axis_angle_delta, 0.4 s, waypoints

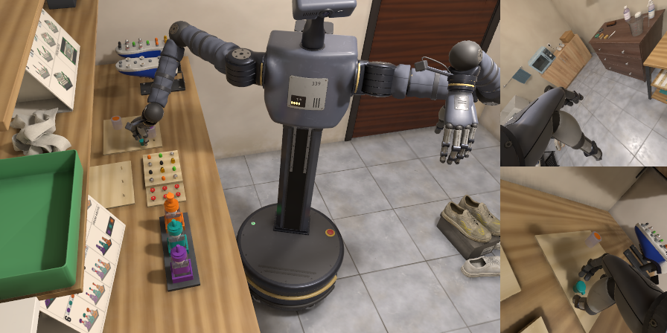R 22 -655 34, -3 -3 -100, -61 -79 4, 37, tips 15 21 124, 23 73 126, 7 72 125, -10 40 66, -21 39 59. L 421 354 471, 0 0 -100, -100 0 0, 96, tips 15 12 123, 21 -106 124, 4 -106 125, -13 -107 122, -28 -104 102. Base. Camera 1352 -10 1184, -73 -10 -68, -15 99 1

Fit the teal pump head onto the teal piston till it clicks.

right position: 0.0 0.0 0.0; gripper: 2.3; thumb: 0.0 0.7 0.0; index: 0.0 -1.0 -0.1; middle: 0.0 -0.7 0.0; ring: 0.0 0.0 0.0; little: 0.0 0.0 -0.1
left position: 0.0 0.0 0.0
base: 0.0 0.0 0.0
